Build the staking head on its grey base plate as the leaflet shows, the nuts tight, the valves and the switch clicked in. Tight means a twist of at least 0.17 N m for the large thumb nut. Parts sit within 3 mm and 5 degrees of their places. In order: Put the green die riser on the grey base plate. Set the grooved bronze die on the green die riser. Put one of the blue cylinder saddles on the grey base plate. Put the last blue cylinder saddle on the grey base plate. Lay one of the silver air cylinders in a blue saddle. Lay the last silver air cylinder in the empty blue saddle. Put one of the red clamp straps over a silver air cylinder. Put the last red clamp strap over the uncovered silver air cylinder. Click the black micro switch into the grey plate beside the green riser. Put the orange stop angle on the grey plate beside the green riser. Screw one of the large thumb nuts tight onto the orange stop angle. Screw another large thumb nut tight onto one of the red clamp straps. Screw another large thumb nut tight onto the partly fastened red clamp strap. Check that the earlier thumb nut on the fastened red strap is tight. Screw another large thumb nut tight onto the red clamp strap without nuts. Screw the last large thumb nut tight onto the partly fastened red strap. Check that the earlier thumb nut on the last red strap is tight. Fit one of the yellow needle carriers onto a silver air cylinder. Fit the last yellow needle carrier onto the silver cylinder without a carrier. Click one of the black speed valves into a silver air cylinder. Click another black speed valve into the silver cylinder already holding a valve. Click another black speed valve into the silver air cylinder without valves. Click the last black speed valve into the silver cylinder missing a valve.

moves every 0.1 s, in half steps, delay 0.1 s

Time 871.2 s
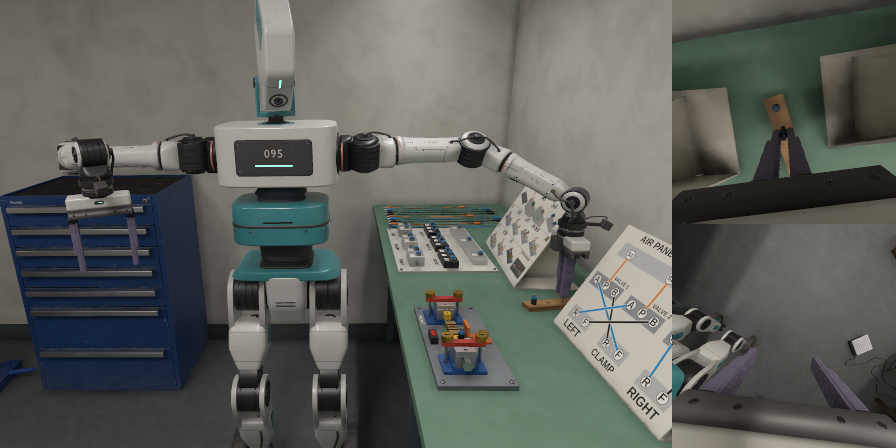C517 R367603500500600500410500457100e324547560 L656642541500600500499500400013e598548579

L448438453500474500500
L426466432501462501500
L413482422501456501500
L411490419499454501500
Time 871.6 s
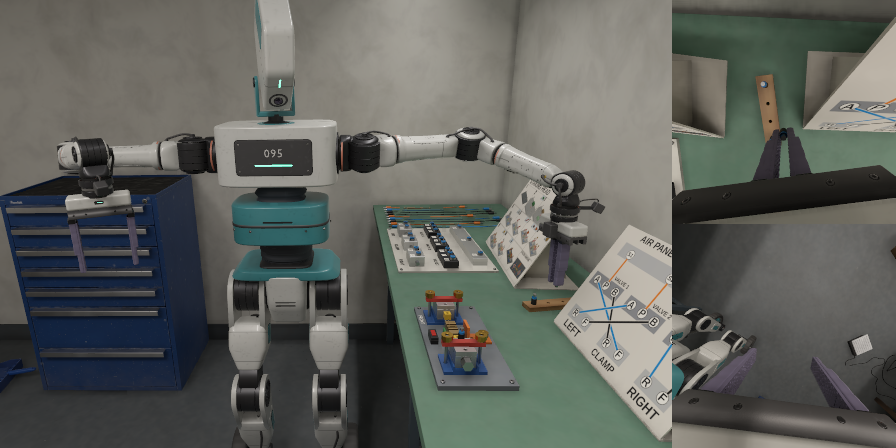C517 R367603500500600500410500457100e324547560 L644630529501600500521500402013e597545586

L411492419499454501500
L411492419500454503500
L411492419500454503500
L411492419500454500500
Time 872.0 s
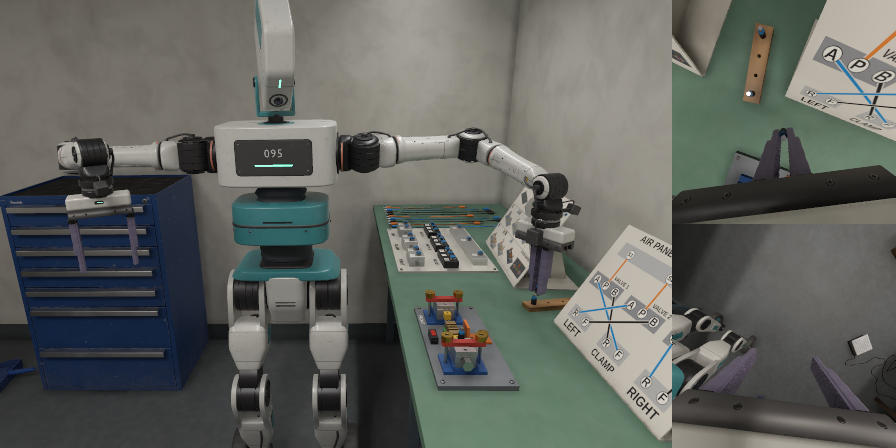C517 R367603500500600500410500457100e324547560 L624628511500600500553500415013e598545581

L411490419500454500500
L412490421499454501500
L412492421499454501500
L412492421500454500500
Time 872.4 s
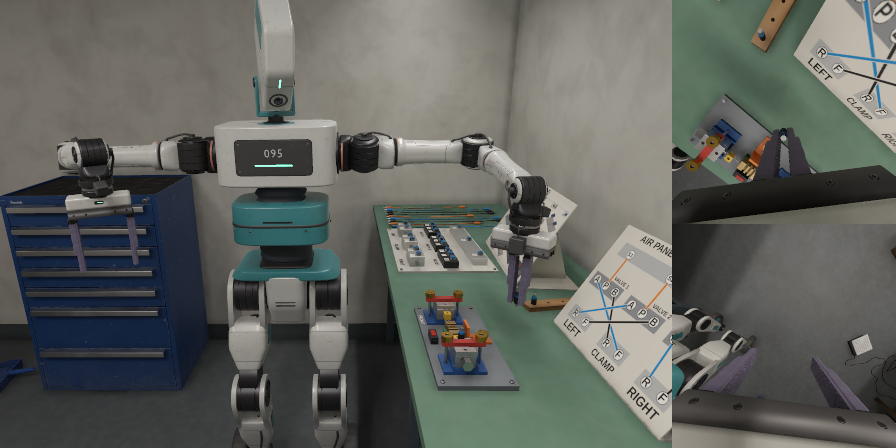C517 R367603500500600500410500457100e324547560 L604626493500600500579500439013e598548569

L412492421500454500500
L413490419499454501500e484510419
L413492419499454501500e477502417
L416492422500456500500e470506416
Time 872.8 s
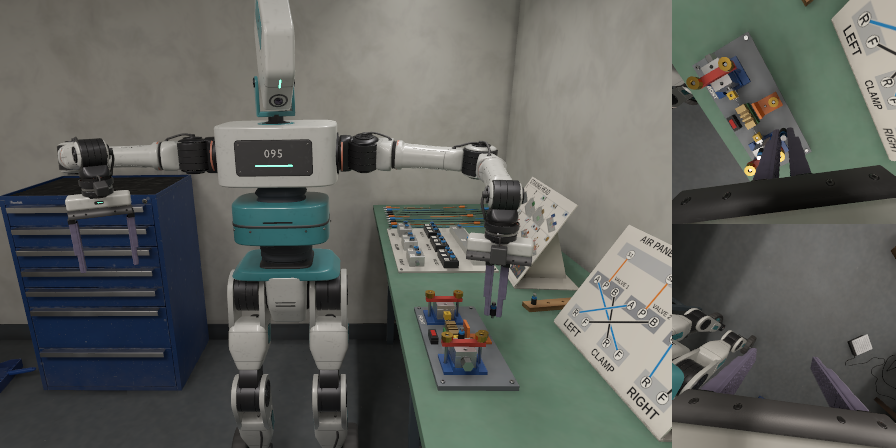C517 R367603500500600500410500457100e324547560 L585624475500600500595500469013e596552552

L427500434500462500500
L442508447497468500500
L463518466497480500500
L482522484500490500500
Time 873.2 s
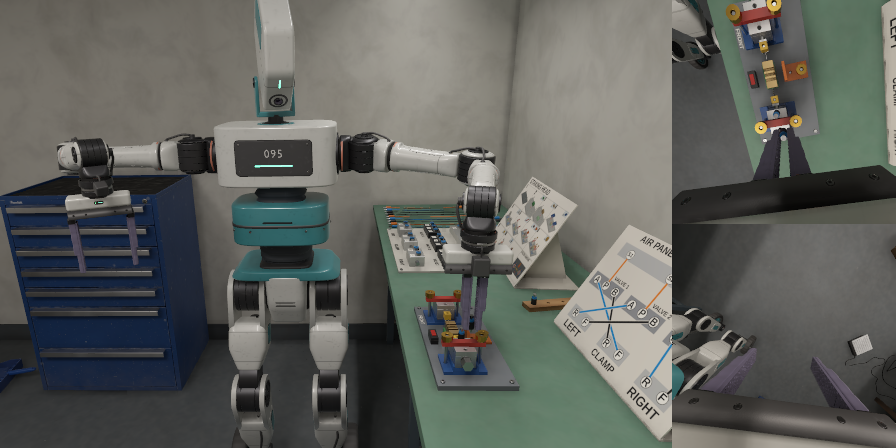C517 R367603500500600500410500457100e324547560 L570625462500600500600500496013e589553536

L493516496
hold
hold
hold
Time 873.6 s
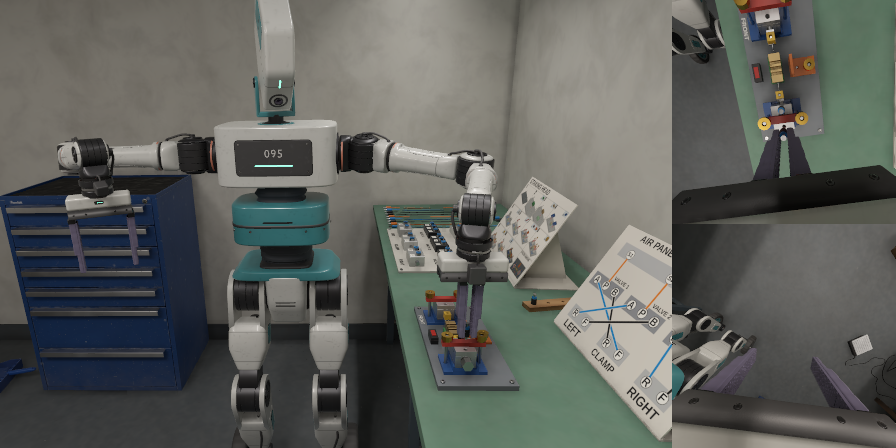C517 R367603500500600500410500457100e324547560 L569628461500600500600500498013e588555533

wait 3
L501514499
L503528497
L501532499
L500526500
